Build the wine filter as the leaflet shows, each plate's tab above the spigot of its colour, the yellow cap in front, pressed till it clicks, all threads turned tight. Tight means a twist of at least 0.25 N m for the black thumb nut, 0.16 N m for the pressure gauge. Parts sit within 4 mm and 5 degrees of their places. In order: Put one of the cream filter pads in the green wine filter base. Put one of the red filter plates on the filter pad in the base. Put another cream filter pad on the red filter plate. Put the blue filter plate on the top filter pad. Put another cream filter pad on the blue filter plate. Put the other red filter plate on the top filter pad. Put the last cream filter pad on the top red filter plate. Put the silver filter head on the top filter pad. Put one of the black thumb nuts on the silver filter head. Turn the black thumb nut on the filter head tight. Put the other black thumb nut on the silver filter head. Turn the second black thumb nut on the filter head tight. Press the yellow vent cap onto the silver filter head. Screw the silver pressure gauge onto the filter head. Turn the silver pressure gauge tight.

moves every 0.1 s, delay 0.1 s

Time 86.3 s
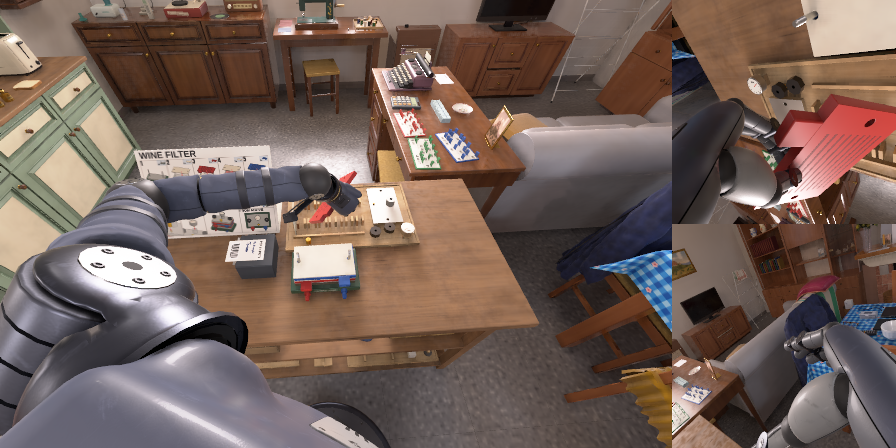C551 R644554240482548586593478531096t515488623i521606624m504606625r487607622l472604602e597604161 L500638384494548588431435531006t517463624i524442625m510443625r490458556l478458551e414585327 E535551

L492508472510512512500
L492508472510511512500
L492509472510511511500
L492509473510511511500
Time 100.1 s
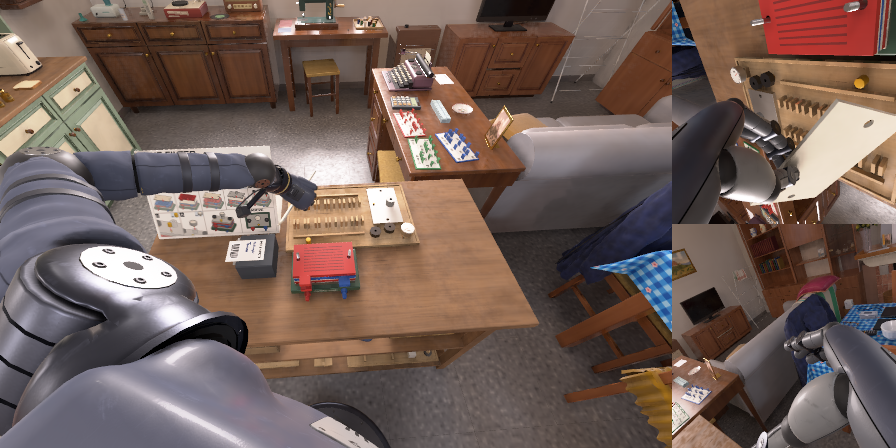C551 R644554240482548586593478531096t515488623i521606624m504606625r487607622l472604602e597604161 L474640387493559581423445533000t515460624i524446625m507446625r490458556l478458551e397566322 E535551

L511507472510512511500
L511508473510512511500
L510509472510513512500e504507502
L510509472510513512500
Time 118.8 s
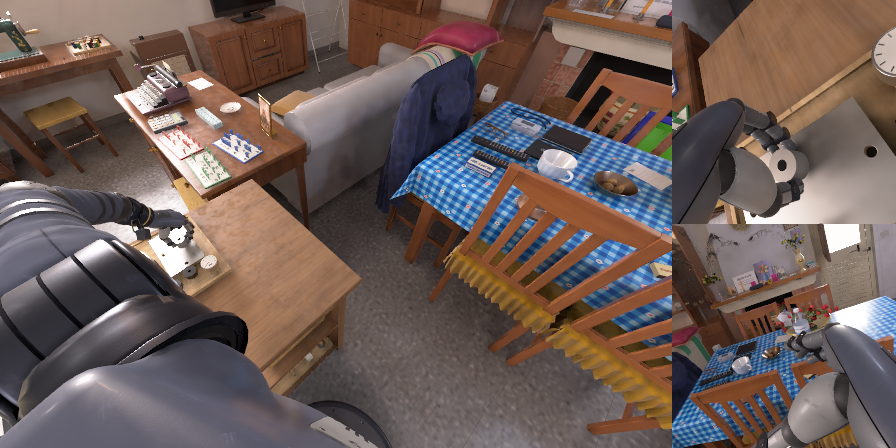C551 R644554240482548586593478531096t515488623i521606624m504606625r487607622l472604602e597604161 L376676375485599492432484428025t515472624i523432625m506433625r490459557l479459553e391572311 E535551

L499483500
L500476499r500498499
L500468497500497500500
L500465493500492500500
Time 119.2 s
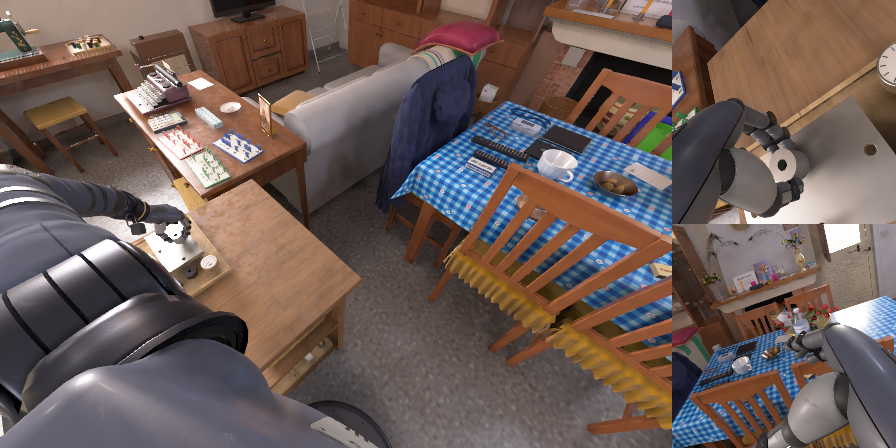C551 R644554240483548586593478531096t515488623i521606624m504606625r487607622l472604602e597604161 L376667374486599492433485427025t515472624i523432625m506433625r490457556l478459551e390561312 E535551

L499468485500487501500
L497472476499483501500
L494475468499480500500
L493477463500479500500
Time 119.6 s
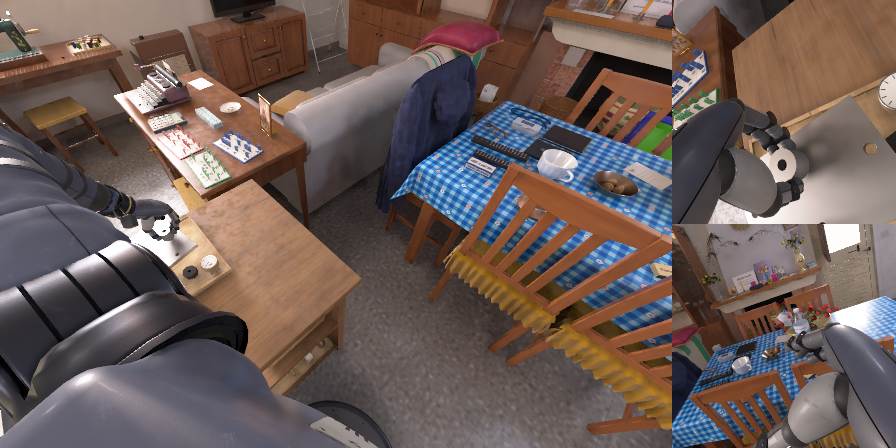C551 R644554240483548586593478531096t515488623i521606624m504606625r487607622l472604602e597604161 L374656365487599489452484414025t515472624i523432625m506433625r490457556l478459551e392539315 E535551

L493479459500480500500
L494480457499480500500e501468489
L495482456499480500500e500471486
L496483455499480500500e499474484
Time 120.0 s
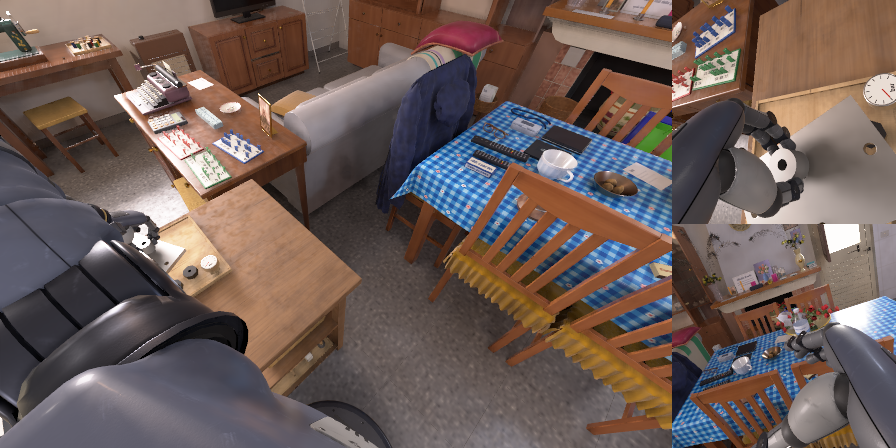C551 R644554240483548586593478531096t515488623i521606624m504606625r487607622l472604602e597604161 L371648348491599486479484403025t515472624i523432625m506433625r490457556l478459551e392525310 E535551

L497484454499480500500e499477483
L497485453499480500500e502480487
L497487453499480500500e504483492
L497488453499481501500
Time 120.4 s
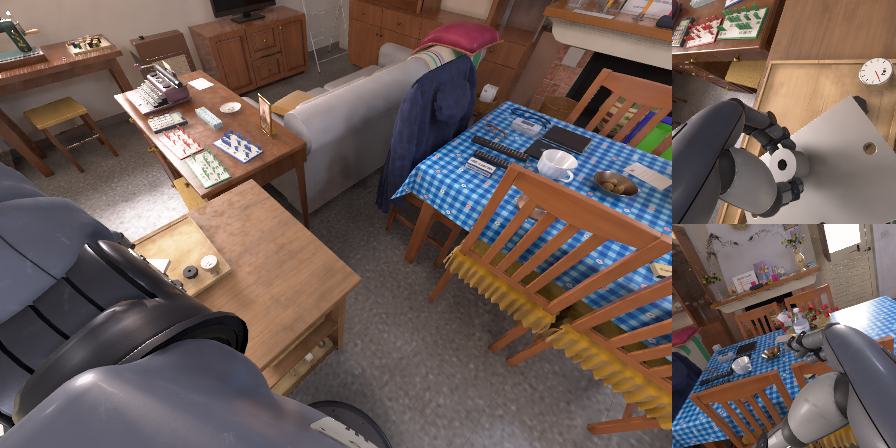C551 R644554240483548586593478531096t515488623i521606624m504606625r487607622l472604602e597604161 L370643328496599484508484402025t515472624i523432625m506433625r490457556l478459551e392516304 E535551

L498489454499481501500
L499490454499480500500
L499491454499480500500
L500494454499480500500
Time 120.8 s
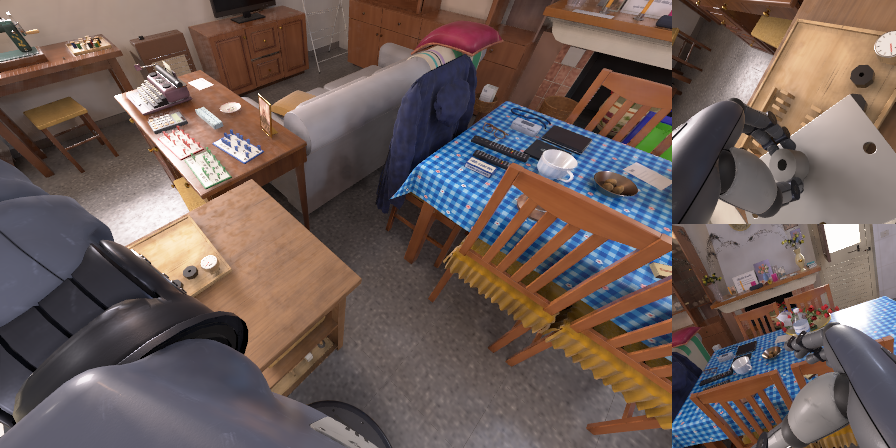C551 R644554240483548586593478531096t515488623i521606624m504606625r487607622l472604602e597605161 L369640308500599483536484408025t515472624i523432625m506433625r490457556l478459551e394513303 E535551

L501497456500481500500
L501500459500481500500
L501503465499482499500
L501507472499484499500
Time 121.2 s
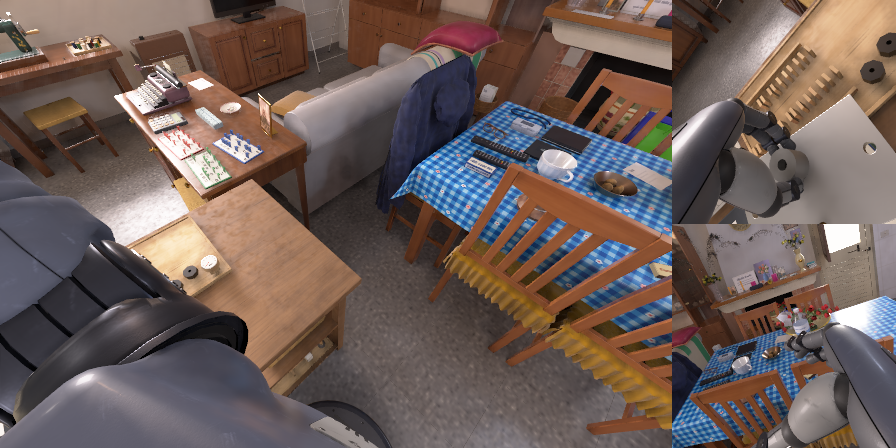C551 R644554240482548586593478531096t515488623i521606624m504606625r487607622l472604602e597605161 L370640291505599484560485422025t515472624i523432625m506433625r490457556l478459551e392516304 E535551

L502509481499488500500
L502509489499492500500
L501506495499495500500
hold
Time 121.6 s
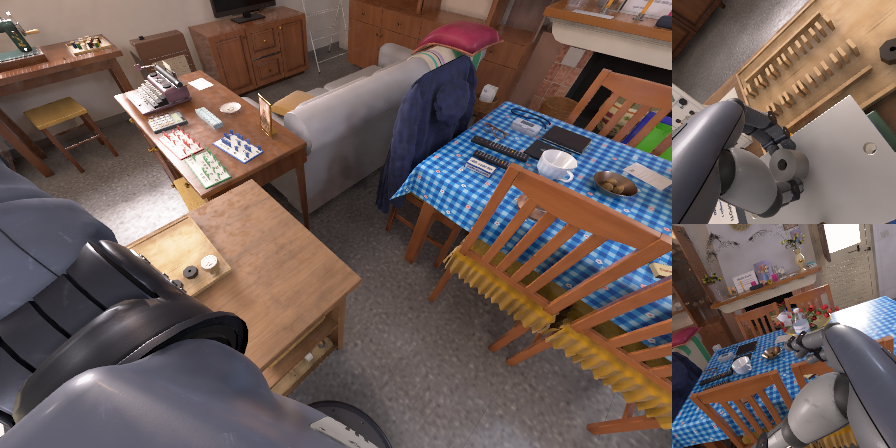C551 R644554240482548586593478531096t515488623i521606624m504606625r487607622l472604602e597605161 L370644285507599485570484431025t515472624i523432625m506433625r490457556l478459551e390522305 E535551

hold
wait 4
Lt502472490
hold
hold
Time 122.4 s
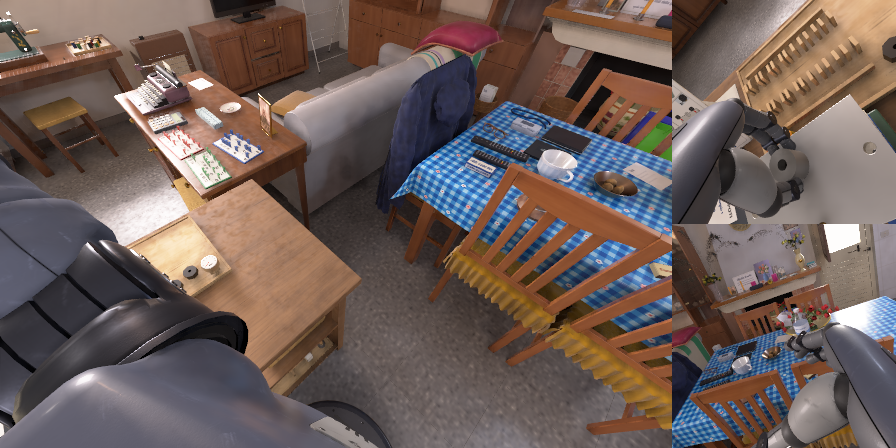C551 R644554240482548586593478531096t515488623i521606624m504606625r487607622l472604602e597605161 L370645285507599484571484431025t515472624i523432625m506433625r490457556l478459551e390522305 E535551

L502499499499502499500
L503502499499503499500
L502505499
L501506500
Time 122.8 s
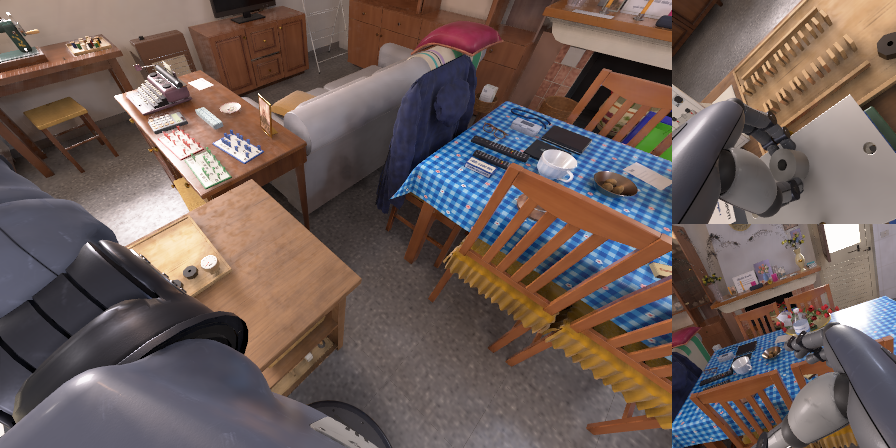C551 R644554240482548586593478531096t515488623i521606624m504606625r487607622l472604602e597605161 L371646285507598483569483429025t515472624i523432625m506433625r490457556l478459551e389524306 E535551

L501506500
L501506500
hold
hold
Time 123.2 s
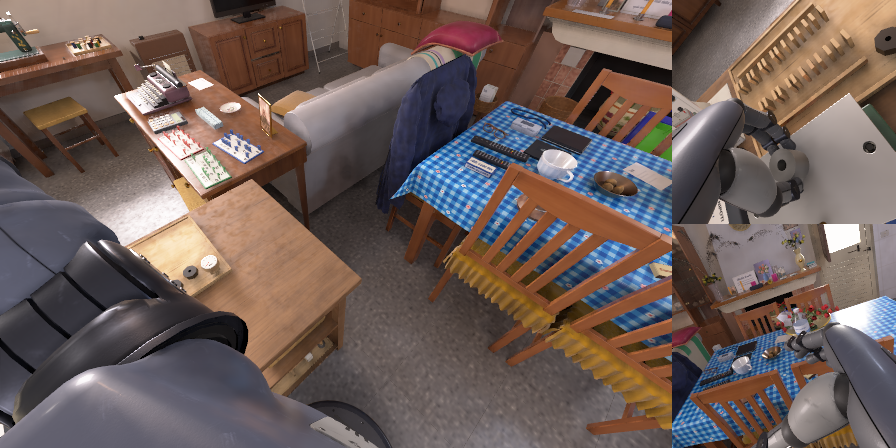C551 R644554240482548586593478531096t515488623i521606624m504606625r487607622l472604602e597605161 L371649285507598483569483429025t515472624i523432625m506433625r490457556l478459551e389527306 E535551

hold
L501502500
L501506500
L501509500
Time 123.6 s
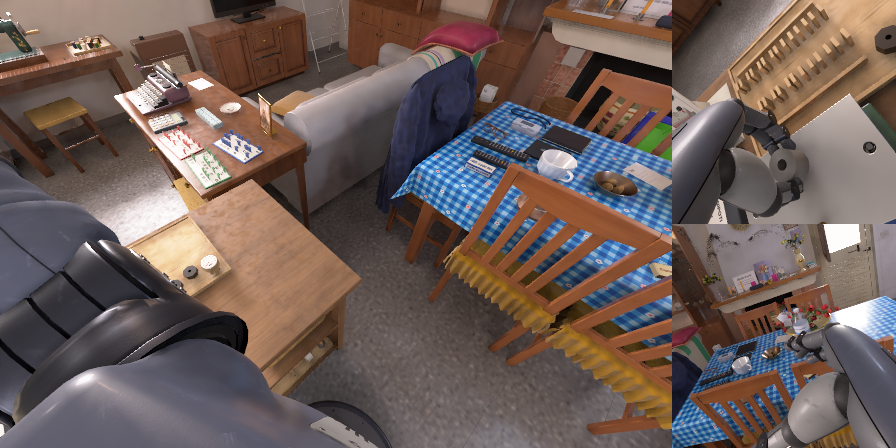C551 R644554240482548586593478531096t515488623i521606624m504606625r487607622l472604602e597605161 L371651285507598483569483429025t515472624i523432625m506433625r490457556l478459551e388529307 E535551

L500509500
L500508500
L501506499
L501506499
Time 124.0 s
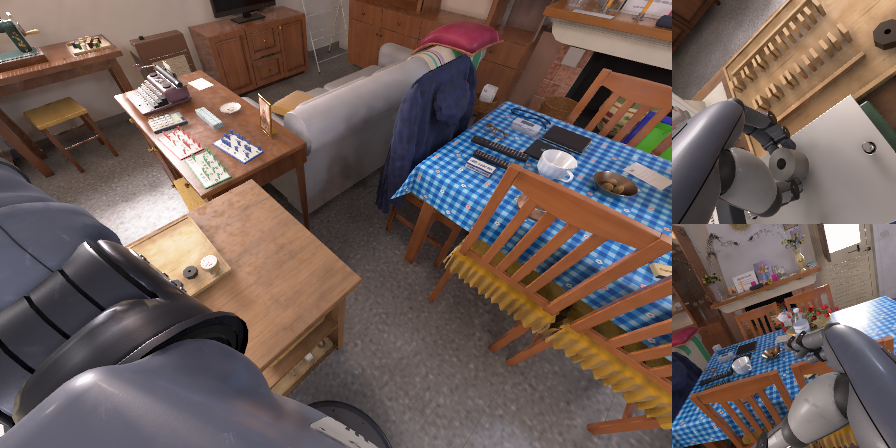C551 R644554240482548586593478531096t515488623i521606624m504606625r487607622l472604602e596605161 L370654286507598484569484429024t514471624i524432625m506433625r490457556l478459551e387533307 E535551

hold
hold
hold
L502502498500500500500
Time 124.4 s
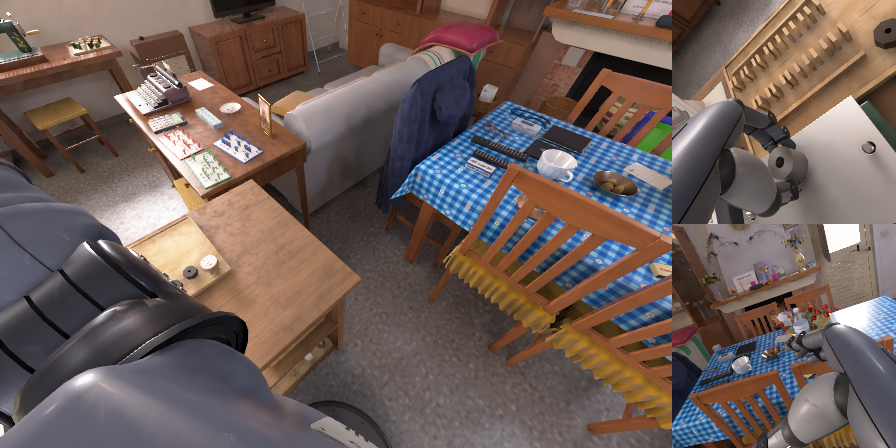C551 R644554240482548586593478531096t515488623i521606624m504606625r487607622l472604602e597605161 L370655286507598483569483429024t514471624i524431625m506433625r490457556l478459551e387533307 E535551

L502501498501500501500t504474491i498515496m500514494
L502501498502500502500
L502500498502500502500
L501499498502500502500
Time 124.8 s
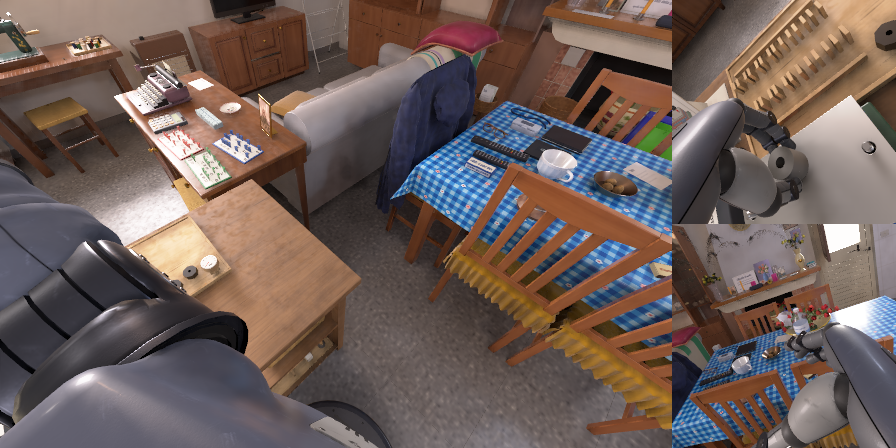C551 R644554240482548586593478531096t515488623i521606624m504606625r487607622l472604602e597605161 L370654285504599486569487429024t514471624i524432625m506433625r490457556l478459551e387534308 E535551

L501499499502500502500
L501499499502500502500
L501498499
L501497499502500502500
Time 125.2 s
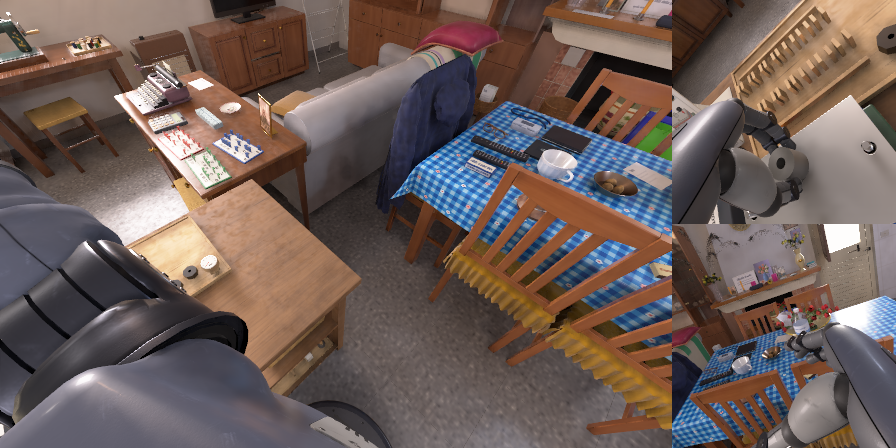C551 R644554240482548586593478531096t515488623i521606624m504606625r487607622l472604602e597605161 L371654285502599489569491428024t514472624i524432625m506433625r490457556l478459551e387535308 E535551

hold
L500500500501500501500
L500503500
L500504500
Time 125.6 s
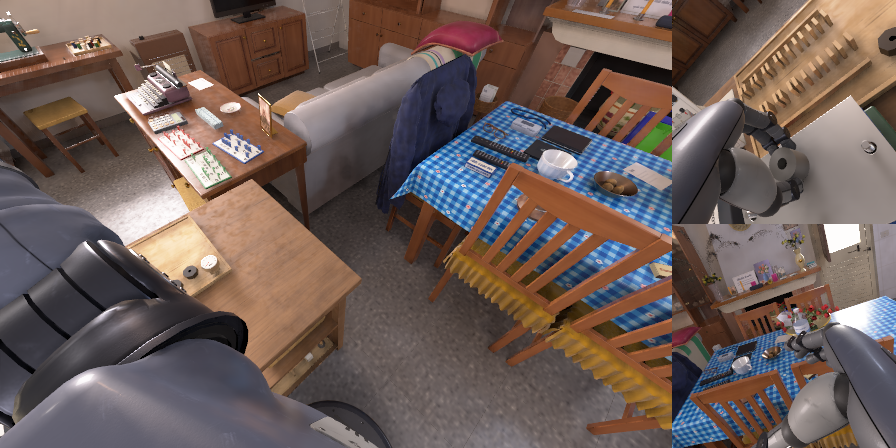C551 R644554240482548586593478531096t515488623i521606624m504606625r487607622l472604602e597605161 L371655285500600491569493428024t515472624i524432625m506433625r490457556l478459551e387537308 E535551

L500504500
hold
L501500499
hold
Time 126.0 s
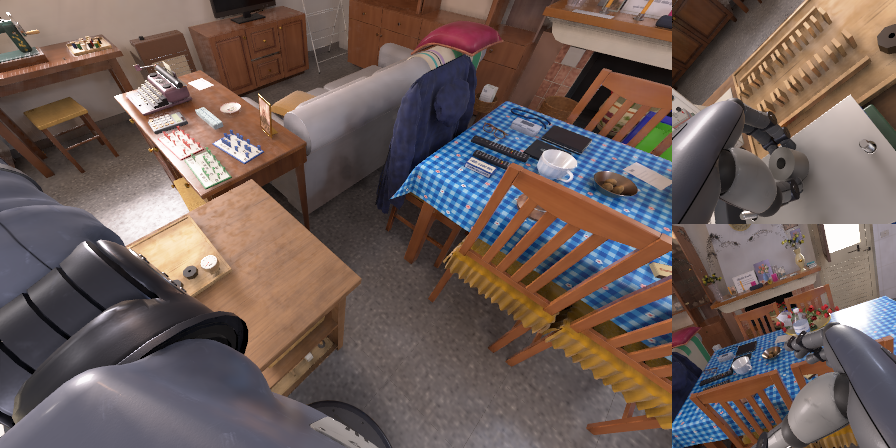C551 R644554240482548586593478531096t515488623i521606624m504606625r487607622l472604602e597605161 L371656285500600491569493428024t514472624i524432625m506433625r490457556l478459551e387539308 E535551

hold
L500498500
hold
hold
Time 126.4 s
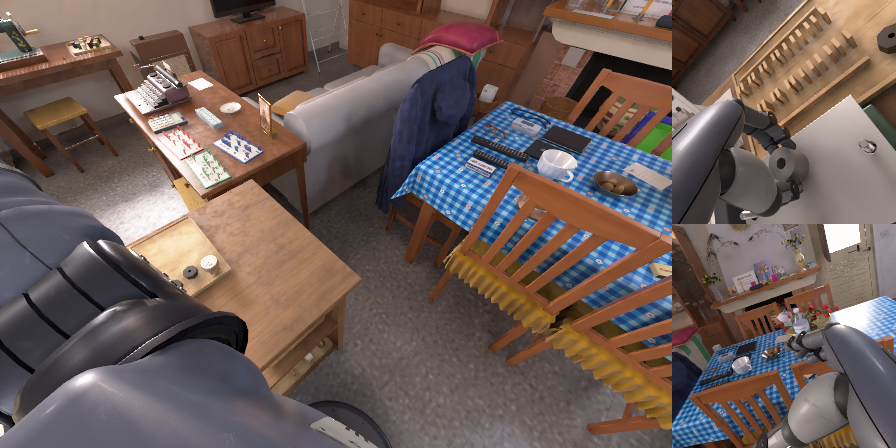C551 R644554240482548586593478531096t515488623i521606624m504606625r487607622l472604602e597605161 L371656285500600490569493428024t515472624i524432625m506433625r490457556l478459551e387538308 E535551

hold
Lt504473490i498515495m500513495
L500498500
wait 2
L501500500t503480494i498511497m500509497
L501501500t501494499i499503499m500503499
L501502500t500501500i500499500m500499500
Lt500502500i500498500m500498500
Lt500503500i500497500m500497500
Lt500505500i500496500m500496500
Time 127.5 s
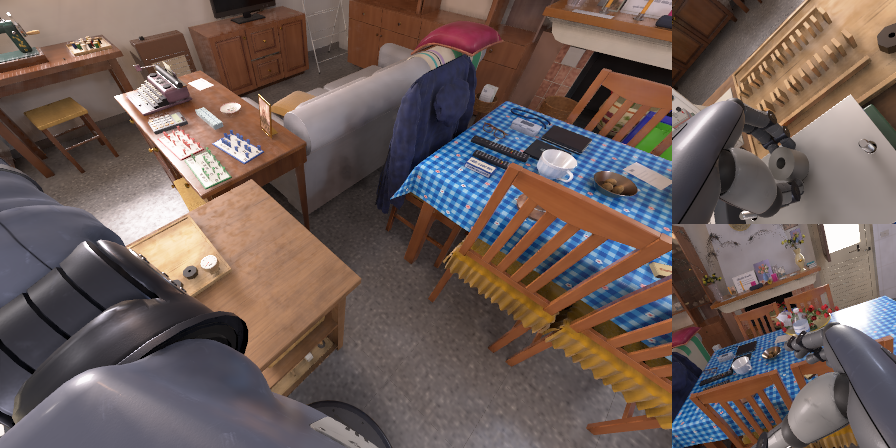C551 R644554240482548586593478531096t515488623i521606624m504606625r487607622l472604602e597605161 L371656285500600490569493428029t514474624i524430625m507431625r490457556l478459551e387539308 E535551

Lt500510500i500489500m500490500r500501502l500501504
Li500488500m500493500r500502506l500501503
Li500488500r500502504l501502506
Lt501502500i500492500r500502506l501501504
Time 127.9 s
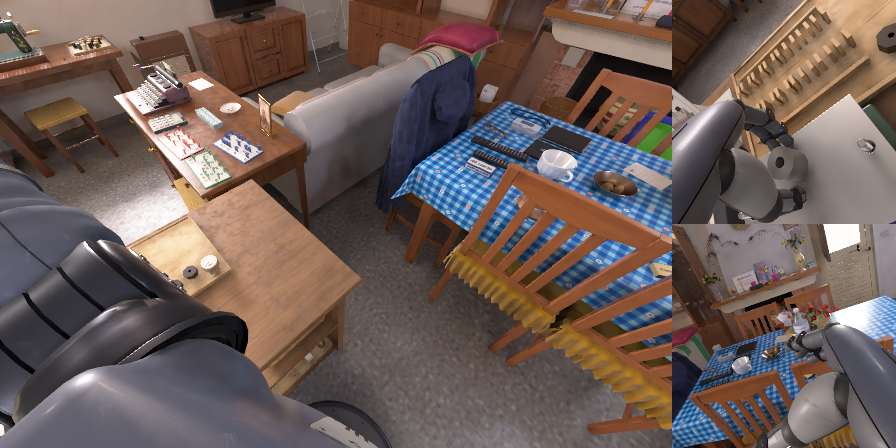C551 R644554240482548586593478531096t515488623i521606624m504606625r487607622l472604602e597605161 L371656285500600490569493428046t514483625i524421625m507423625r490458559l478460554e386539309 E535551

Li500494500r500501505l501501504
Li500500501r500501505l500500502
L500498500i500507501r500500502l500500502
L500490499r500500501
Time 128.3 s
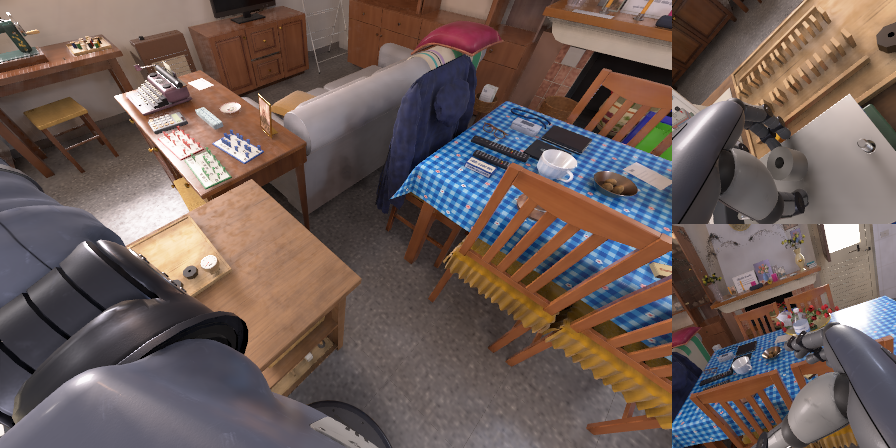C551 R644554240482548586593478531096t515488623i521606624m504606625r487607622l472604602e597605161 L371656285500600490569493428050t515484625i524415625m507423625r490460565l479461559e387539308 E535551

L500482499i500506500
L500479500
L500482500
L500490500
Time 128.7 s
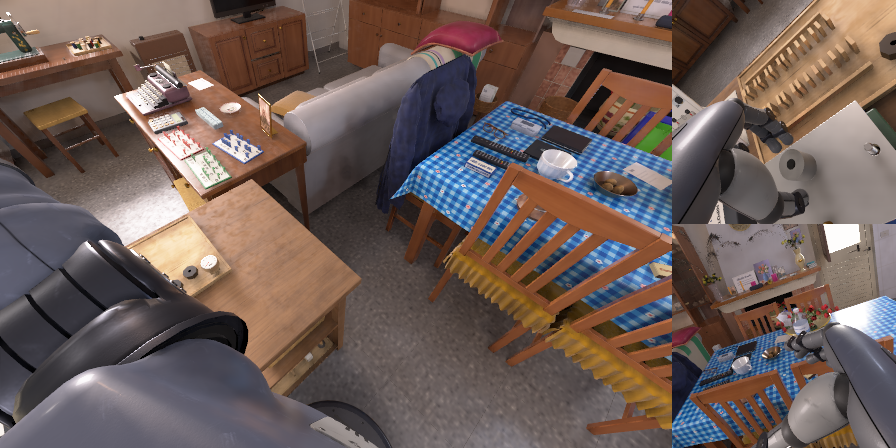C551 R644554240482548586593478531096t515488623i521606624m504606625r487607622l472604602e597605161 L371649285500600490569493428046t515484625i524422626m507423625r490460566l479461560e388531307 E535551

L500497500
hold
hold
hold
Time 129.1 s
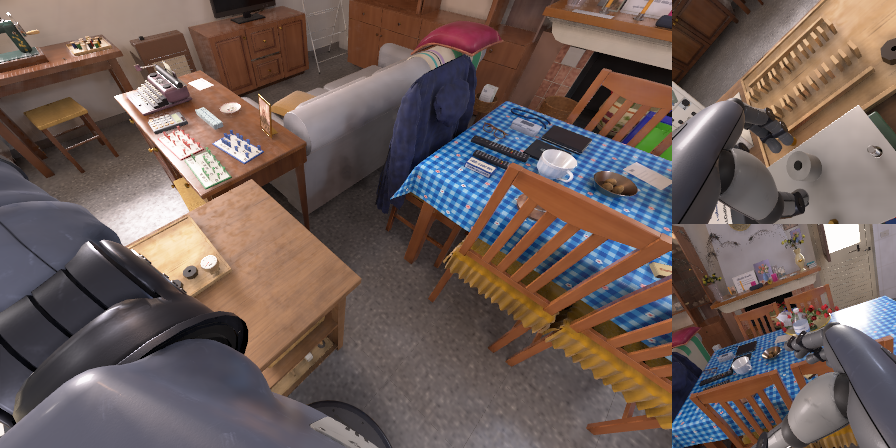C551 R644554240482548586593478531096t515488623i521606624m504606625r487607622l472604602e597605161 L371648285500600490569493428046t515484625i524422626m507423625r490460566l479461560e388530307 E535551

hold
Lt500501500i500498500m500501500
Lt500507501i498491501m499512495
Lt500517501i495481501m498528477
Lt500524499i493479499m499529462
Lt500521498i494482497m502519459
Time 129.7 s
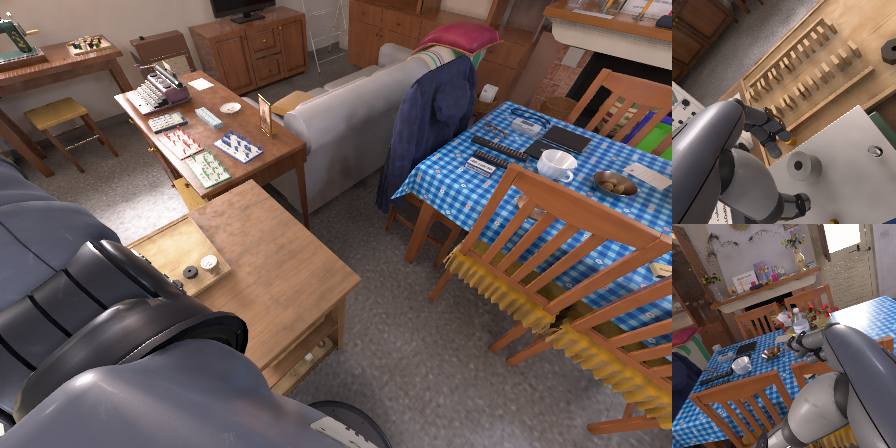C551 R644554240482548586593478531096t515488623i521606624m504606625r487607622l472604602e597605161 L371648285500600490569493428054t515495626i520408627m503444611r490460566l479461560e388530307 E535551

Li496490497m502507476
Lm500503490
Lm500501495
Lm500500496
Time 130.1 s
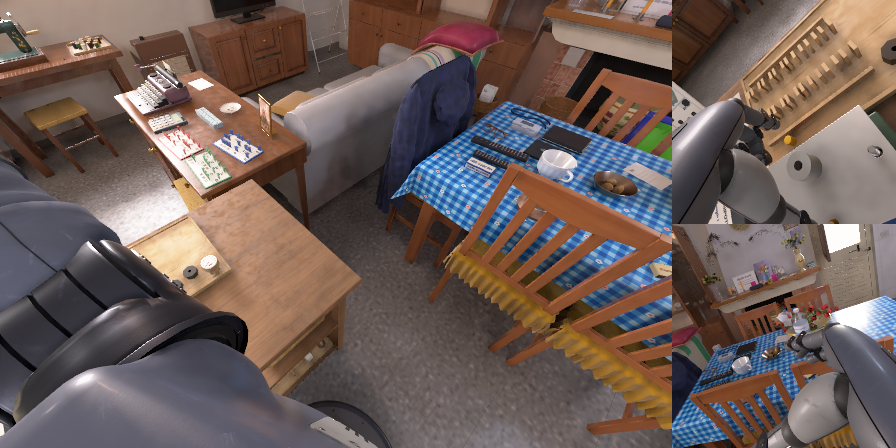C551 R644554240482548586593478531096t515488623i521606624m504606625r487607622l472604602e597605161 L371648285500600490569493428071t515512623i515395624m506457578r490460566l479461560e388530307 E535551

hold
hold
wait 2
L499490506501502502500t500488502i500506502
L499483514503506504500t500483502i500512502
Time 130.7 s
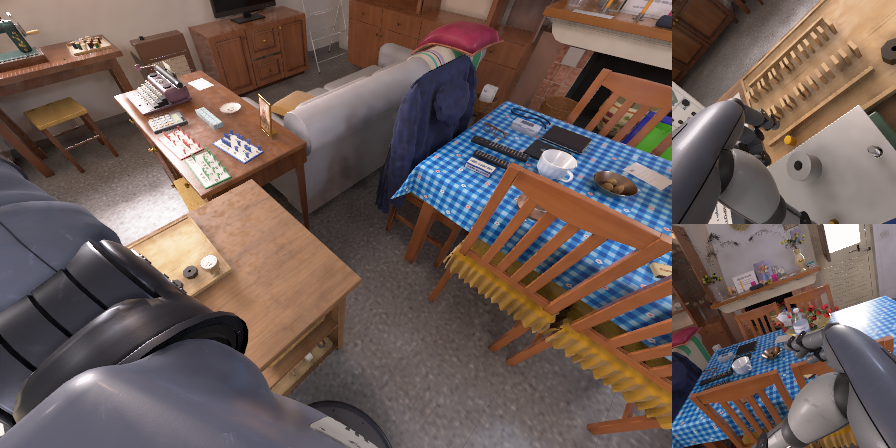C551 R644554240482548586593478531096t515488623i521606624m504606625r487607622l472604602e597605161 L371647285500600490569493428071t515512623i515395624m506456575r490460566l479461560e388528307 E535551

L500485527505510508500t500484501i500512501
L502494539506512510500t500489500i500511500
L504505547506513510500t500489499i500509499
L507513551506513508500t500493500i500511500
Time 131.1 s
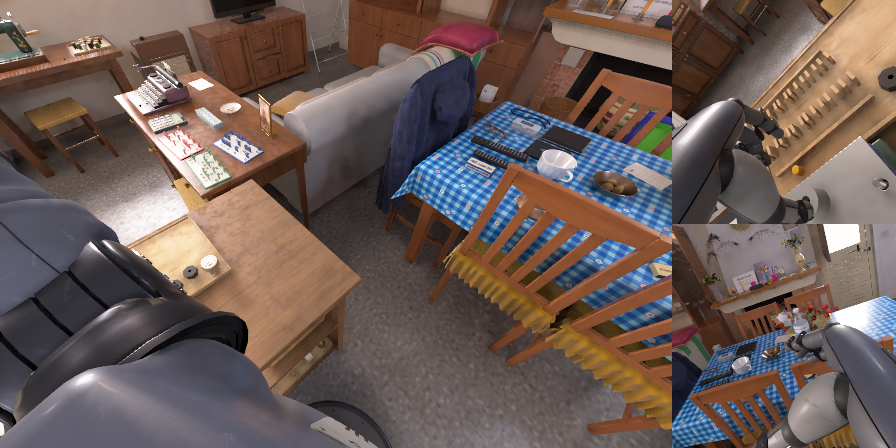C551 R644554240482548586593478531096t515488623i521606624m504606625r487607622l472604602e597605161 L370643299487599498558506419045t515493625i515410626m506456575r490460566l479461560e389525307 E535551

L511520551505513504500t500497500i500499500
L514523549503513499500t501487499i501510500m500500498r500500499l500500499
L517526545500512495500t500498500i500503500m500500499r500500501l501500500
L518528543498512493500
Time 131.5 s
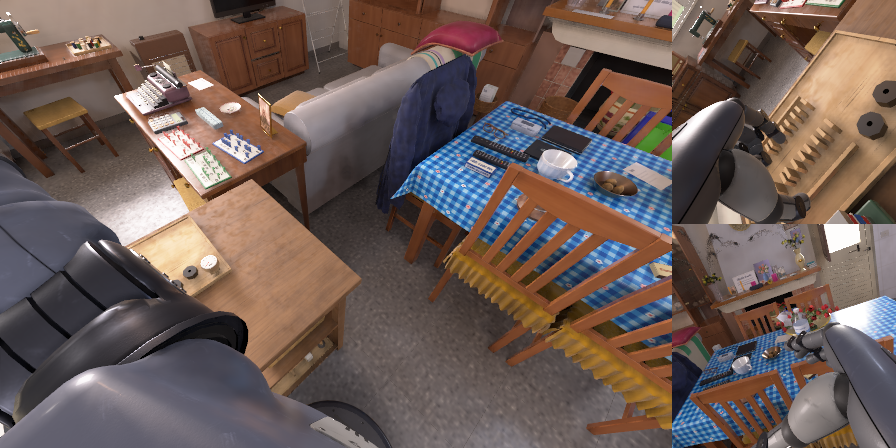C551 R644554240482548586593478531096t515488623i521606624m504606625r487607622l472604602e597605161 L375651320484598507541513410030t515483624i516419626m506456574r490460565l478461559e388531308 E535551

L519533539496511491500i499500500m500500501r500500501
L519535533494510490500
L514531521495508492500
L508524511497505496500
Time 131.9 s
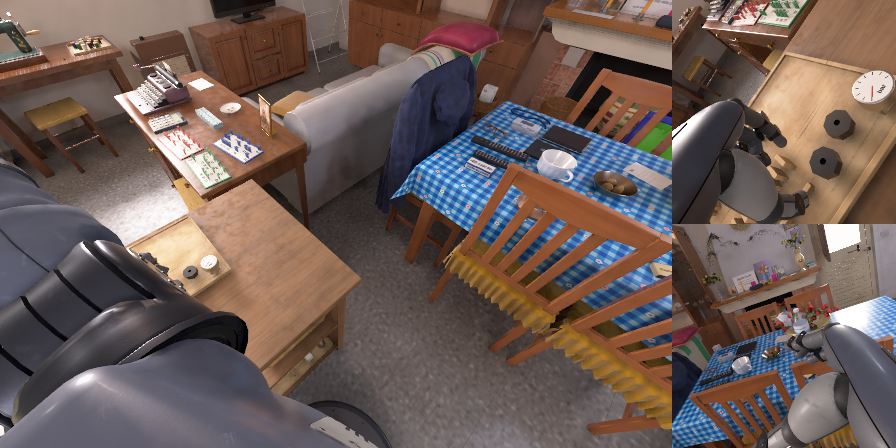C551 R644554240482548586593478531096t515488623i521606624m504606625r487607622l472604602e597605161 L383665336498600501527502404032t515486624i515421626m506456574r490460566l479461560e387541310 E535551

L503513504
L501504500500501500500
hold
hold
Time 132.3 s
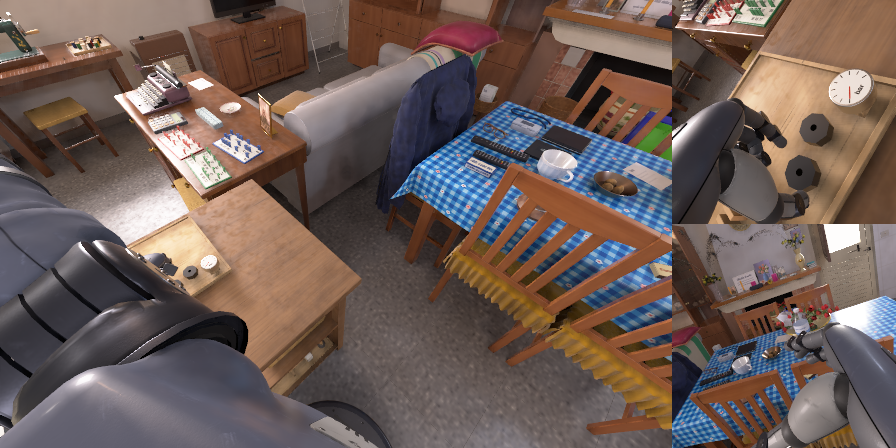C551 R644554240482548586593478531096t515488623i521606624m504606625r487607622l472604602e597605161 L385670337500600500524500403032t515486624i515421626m506456574r490460566l479461560e387544311 E535551

hold
hold
L499500501
hold
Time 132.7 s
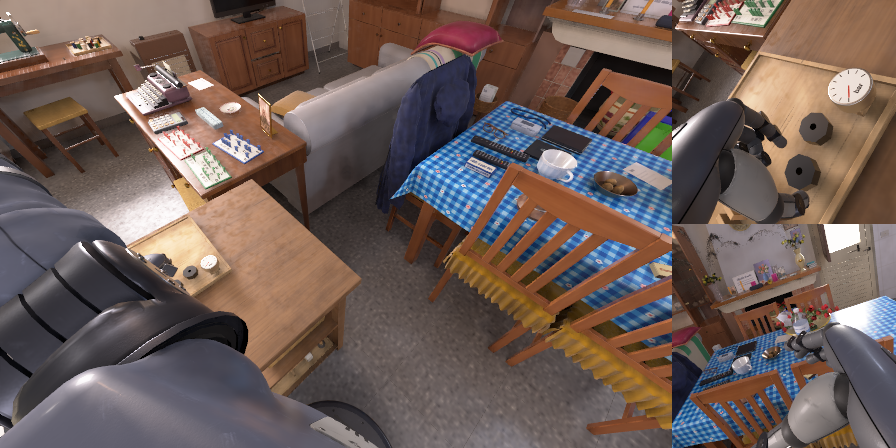C551 R644554240482548586593478531096t515488623i521606624m504606625r487607622l472604602e597605161 L385670337500600500524500403032t515486624i515421626m506456574r490460566l479461560e387544311 E535551

hold
L500500500
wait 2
L499508499501500500500
L499515499501501500500
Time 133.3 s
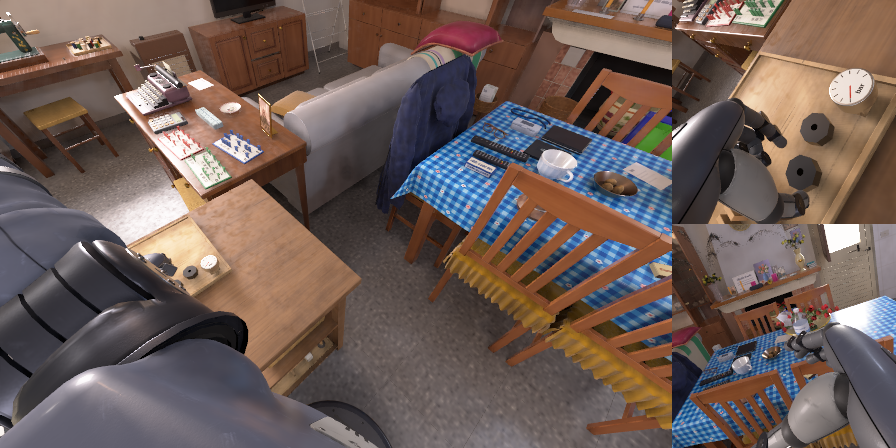C551 R644554240482548586593478531096t515488623i521606624m504606625r487607622l472604602e597605161 L384672337500600500524500403032t515486624i515421626m506456574r490460566l479461560e387545311 E535551

L499518499
L499516500
L500511500
hold
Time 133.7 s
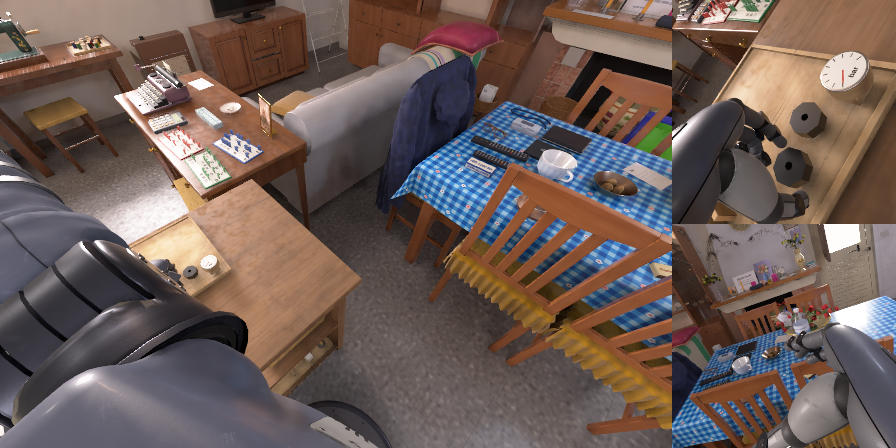C551 R644554240482548586593478531096t515488623i521606624m504606625r487607622l472604602e597605161 L384678337500600500523500403032t515486624i515421626m506456574r490460566l479461560e388552312 E535551

hold
hold
hold
Lt500495500i500505500
hold
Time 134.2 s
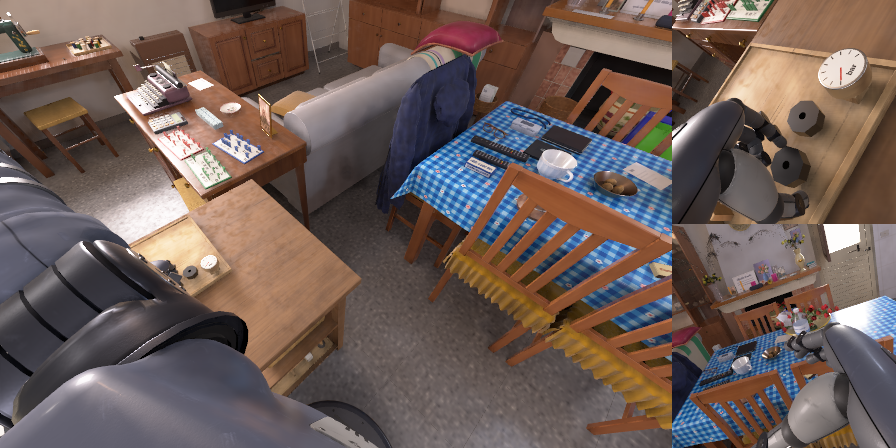C551 R644554240482548586593478531096t515488623i521606624m504606625r487607622l472604602e597605161 L384678337500600501523501403032t515486624i515421626m506456574r490460566l479461560e388552312 E535551

Lt500495500i500506500
Lt500496500i500506500
Lt500496500i500506500
Lt500496500i500506500
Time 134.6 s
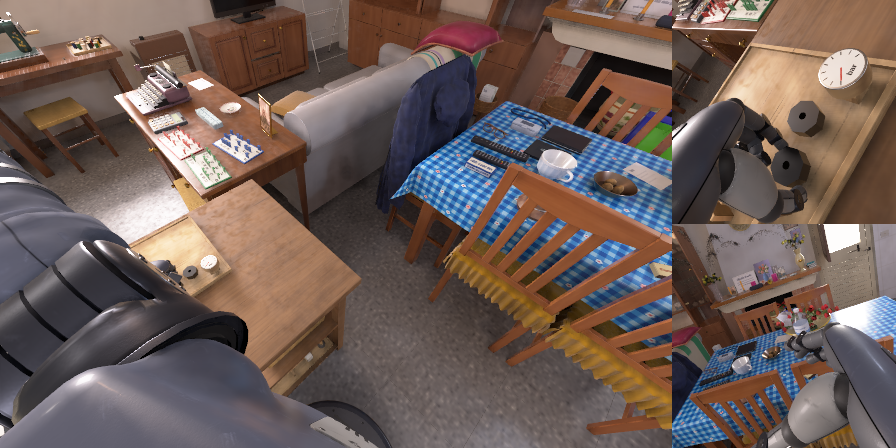C551 R644554240482548586593478531096t515488623i521606624m504606625r487607622l472604602e597605161 L384678337500600501523501403023t515480624i515428626m506456574r490460566l479461560e388552312 E535551

Lt500496500i500502500
Lt500495499i501507498m500500499r500500499l500500499
Lt501488497i502513496m500500497r500500497l500500498
Lt501483496i502519495l500500497
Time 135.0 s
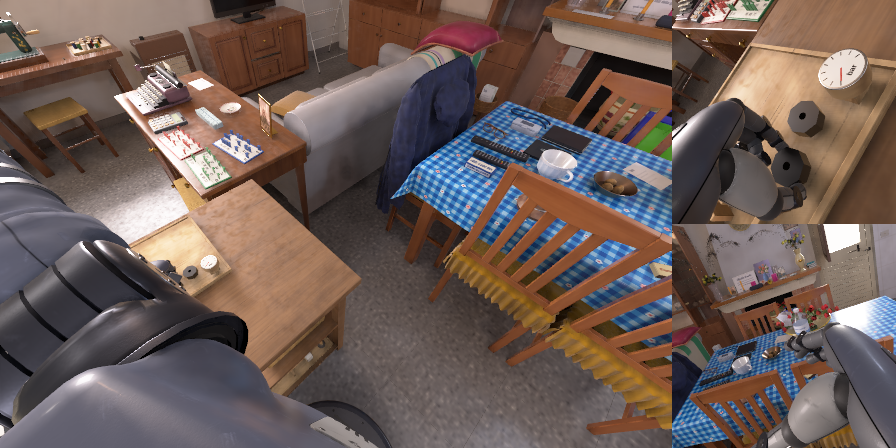C551 R644554240482548586593478531096t515488623i521606624m504606625r487607622l472604602e597605161 L384678337500600501523501403020t515479624i515431625m506456573r490460565l479461559e388552312 E535551

Li502517496m500500497r500500497
Lt501482496m500500497r500500497l501500497
Lm500500497r500500497
Lm500500497r500500497l501499498
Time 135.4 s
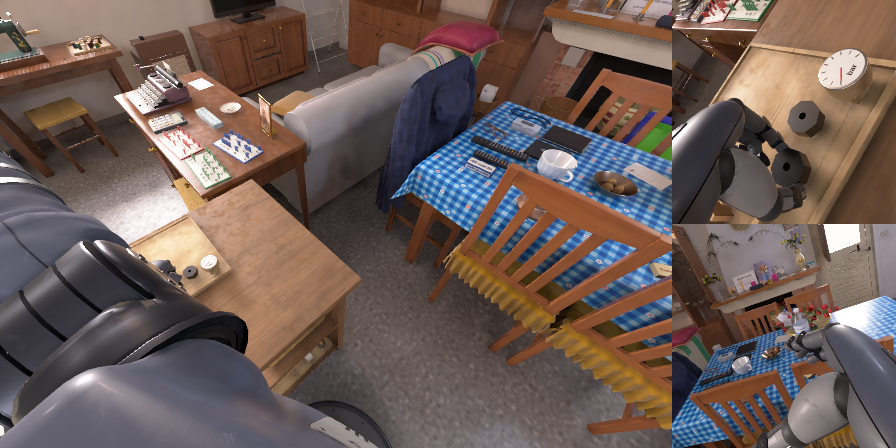C551 R644554240482548586593478531096t515488623i521606624m504606625r487607622l472604602e597605161 L384678337500600501523501403019t515478624i515432625m506456569r490460561l479461555e388552312 E535551

Lm500500497r500500497l500500498
L500498500
L500489500m500500497r500499497l500500498
L500478498501500501500
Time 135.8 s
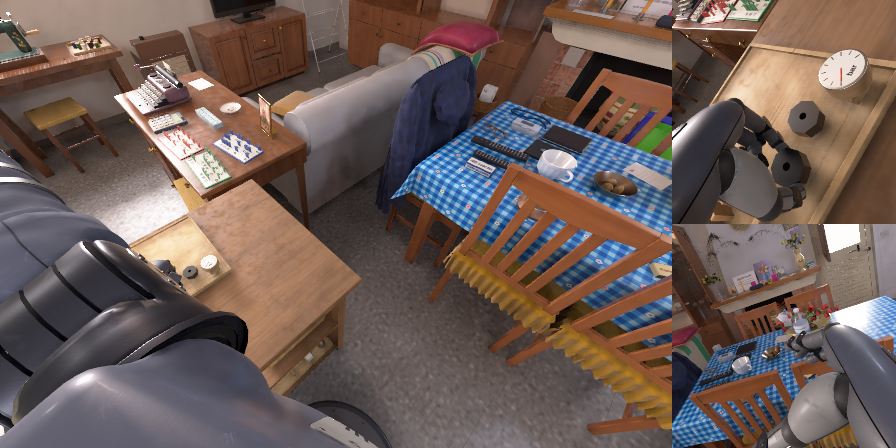C551 R644554240482548586593478531096t515488623i521606624m504606625r487607622l472604602e597605161 L384677337500600501523501403019t515478624i515432625m506456566r491460559l479460553e388550311 E535551

L498466490503500503500m500500497
L495460479505500506500m500499498r499499499l500499499
L492462466507500510500e499475493
L490468457508500512500
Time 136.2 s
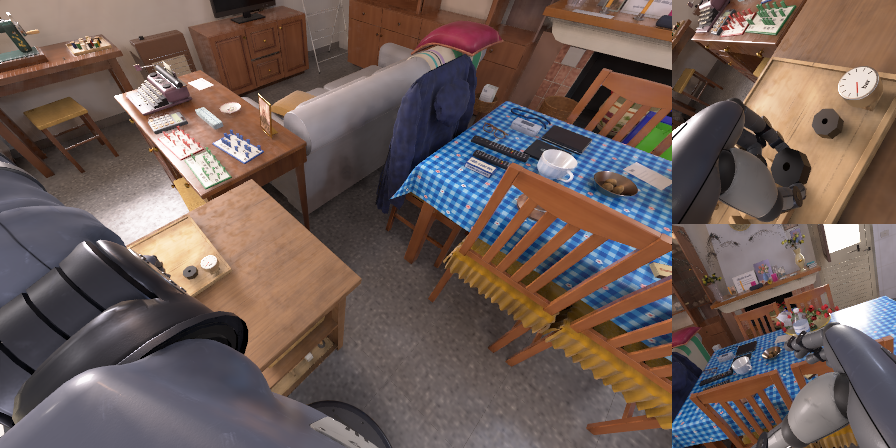C551 R644554240482548586593478531096t515488623i521606624m504606625r487607622l472604602e597605161 L382661329491599507523509403019t515478624i515432625m506455563r490459557l479459552e387538309 E535551

L488474453507499512500t502483496r500499499l500499499
L486478452505499511500
L485480451501500509500
L484482451498500507500
